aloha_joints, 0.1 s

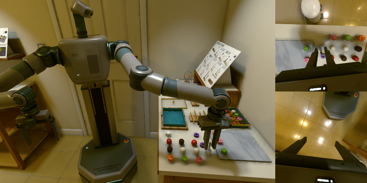R joints 61 50 -69 129 -105 100 -106, 465 -237 78, 0 0 -100, 0 100 0, 128. L joints 84 1 98 61 -88 -80 109, 679 564 53, 0 0 -100, -13 -99 0, 28. Torso joints 727. Base. Camera 1152 160 635, -88 14 -45, 18 98 -6
[1.464, 0.026, 1.706, 1.070, -1.531, -1.400, 1.901, 0.22, 1.069, 0.875, -1.199, 2.244, -1.837, 1.740, -1.855, 1.00, 0.727, 0.000, 0.000, 0.000]

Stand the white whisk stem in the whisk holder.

[1.464, 0.024, 1.705, 1.071, -1.532, -1.401, 1.902, 0.00, 1.069, 0.875, -1.199, 2.244, -1.837, 1.740, -1.855, 1.00, 0.727, 0.000, 0.000, 0.000]
